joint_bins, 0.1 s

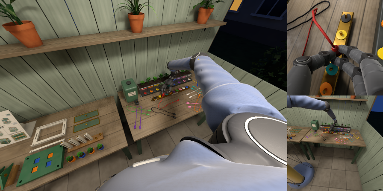R joints 79 41 -129 42 -71 59 79, 743 -577 894, -31 51 -80, 95 22 -23, 0, tips 0 -10 174, 15 16 178, -15 -1 172. Torso joints 922. Base. Camera 127 -39 1735, 61 -26 -75, -40 -92 0

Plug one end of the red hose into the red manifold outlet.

129 129 129 129 128 127 128 0 128 127 128 128 130 128 128 130 127 128 128 128 128
